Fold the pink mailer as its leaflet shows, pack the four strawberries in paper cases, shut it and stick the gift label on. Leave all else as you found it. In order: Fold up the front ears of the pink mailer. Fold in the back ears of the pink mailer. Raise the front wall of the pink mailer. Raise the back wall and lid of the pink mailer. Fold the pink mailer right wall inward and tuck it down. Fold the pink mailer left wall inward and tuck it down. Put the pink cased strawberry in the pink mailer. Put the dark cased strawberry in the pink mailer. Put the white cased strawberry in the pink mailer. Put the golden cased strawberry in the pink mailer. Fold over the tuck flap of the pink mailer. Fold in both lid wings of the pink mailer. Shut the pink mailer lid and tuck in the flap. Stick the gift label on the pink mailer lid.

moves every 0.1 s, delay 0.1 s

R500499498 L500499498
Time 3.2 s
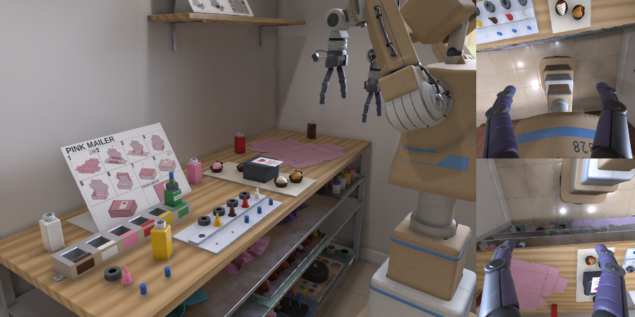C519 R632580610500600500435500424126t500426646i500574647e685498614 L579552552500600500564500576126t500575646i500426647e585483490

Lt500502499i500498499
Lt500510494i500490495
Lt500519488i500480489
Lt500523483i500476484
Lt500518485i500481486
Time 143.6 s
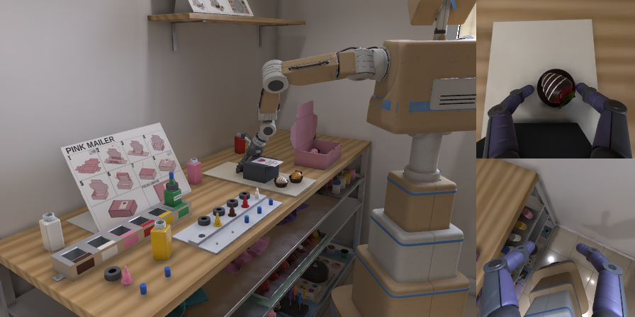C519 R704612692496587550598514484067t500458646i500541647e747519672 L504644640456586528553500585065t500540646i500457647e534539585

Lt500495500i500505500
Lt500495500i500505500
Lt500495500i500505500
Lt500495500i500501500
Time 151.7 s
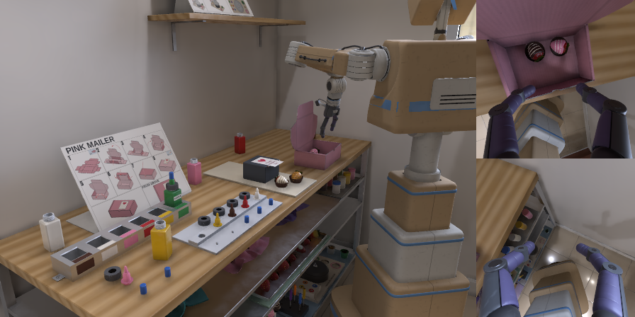C519 R704612692496587550598514484067t500458646i500541647e746519672 L605610672500596529562477575065t500541646i500459646e560521635

L506495497499498496500
hold
hold
hold
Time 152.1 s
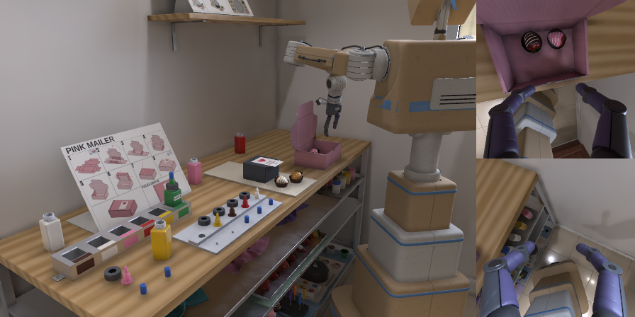C519 R704612692496587550598514484067t500458646i500541647e746519672 L607609672503596529559475577065t500541646i500459646e559521634

B502499508
B505497523
B509495540
B513493553
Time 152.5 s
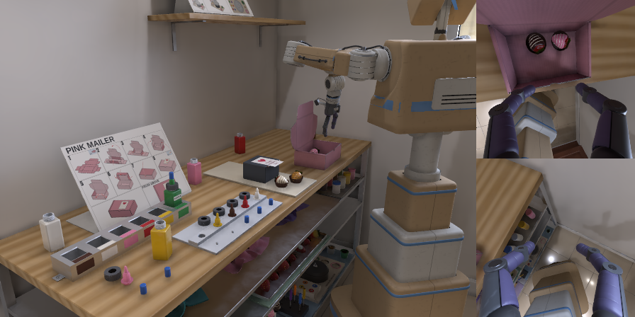C519 R699612695493586550598514490067t500458646i500541647e742519678 L603609669502596529555475580065t500541646i500459646e557521629

B516491565
B517491570
B517491572
B517491570
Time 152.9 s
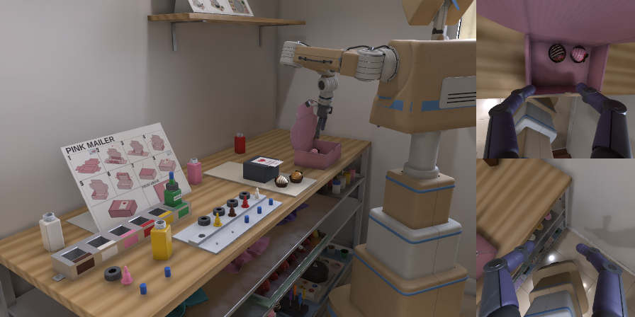C519 R679612705483587547599514509067t500458646i500541647e724519697 L589609661496596528538475589065t500541646i500459646e553521612

B515492562
B513493553
B509495538
B505497521
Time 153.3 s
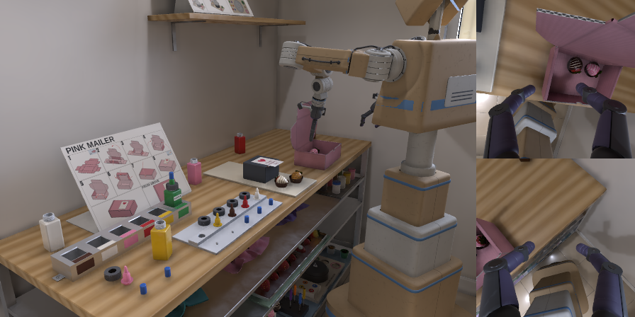C519 R662612710476587544596514524067t500458646i500541647e708519708 L580609652492596527524475594065t500541646i500459646e552521598

hold
hold
hold
hold
